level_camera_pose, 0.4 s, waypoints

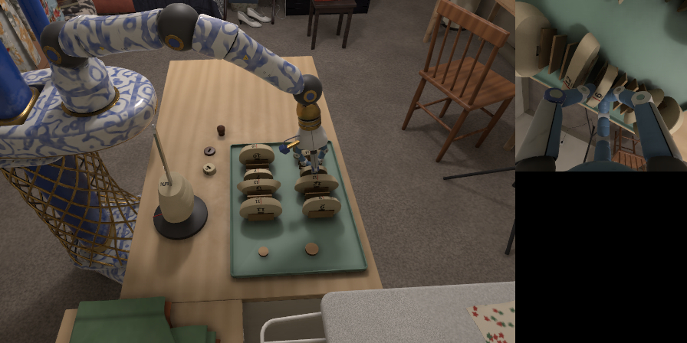R 160 744 668, 16 98 -15, -3 15 99, 8, tips 0 -17 144, 6 8 141, -5 8 141. Base. Camera 803, 0 75 66, 100 0 0
R540686417516598485497515599008t500500500i500500500m500500500 B500500500

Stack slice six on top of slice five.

R537666416509599489513510599019t500527483i476481478m523481478
